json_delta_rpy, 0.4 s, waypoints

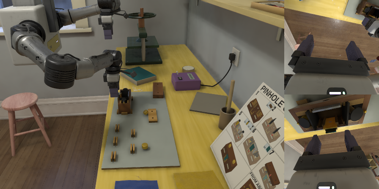R 419 -249 95, 0 1 -100, -3 -100 -1, 69. L 394 -10 322, 0 0 -100, 0 -100 0, 94. Base. Camera 507 -1302 607, 4 89 -46, 100 -6 -3

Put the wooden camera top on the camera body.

{"right": {"position": {"x": 76.0, "y": 33.6, "z": 13.2}, "rotation": {"roll": 0.0, "pitch": -0.5, "yaw": 28.0}}, "left": {"position": {"x": 0.1, "y": 0.3, "z": 0.1}}, "base": {"forward": 0.1, "left": 0.0, "turn_left": 0.0}}
